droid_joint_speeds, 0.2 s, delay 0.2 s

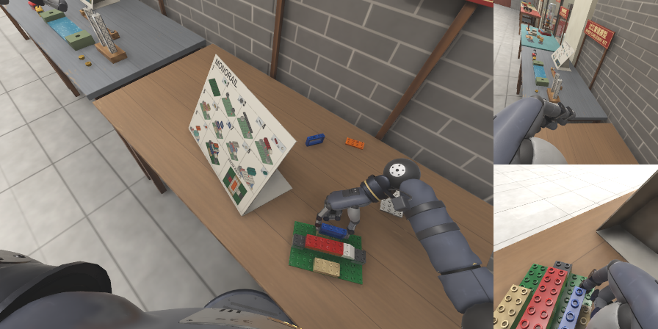R joints 22 30 -29 86 81 -97 -48, 382 -165 53, -51 1 -86, 8 100 -4, 38, tips 16 11 124, 15 83 125, 6 45 62, -11 43 56, -22 42 51. L joints 13 79 40 139 67 -94 111, 420 369 560, 73 -39 -56, -52 -85 -8, 96, tips 15 12 123, 21 -106 124, 4 -106 125, -13 -107 122, -28 -104 102. Torso joints 780. Base. Head 13 55. Camera 120 16 680, 55 12 -82, 22 -98 0

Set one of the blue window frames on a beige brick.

[-0.02, -0.01, -0.02, -0.07, -0.03, 0.04, -0.08, 0.81, 0.006, 0.001, -0.001, -0.002, -0.009, -0.005, 0.000, 0.000, 0.000, 0.000, 0.000, 0.000, 0.000, 0.000, 0.000, 0.00, 0.00, 0.00, 0.00, 0.00, 0.00, 0.00, 0.00, 0.000, 0.000, 0.000, 0.000, 0.000, 0.000, 0.000, 0.000, 0.000, 0.000, 0.000, 0.000, 0.000, 0.000, 0.000, 0.000, 0.000, 0.000, 0.00, 0.00, 0.00]
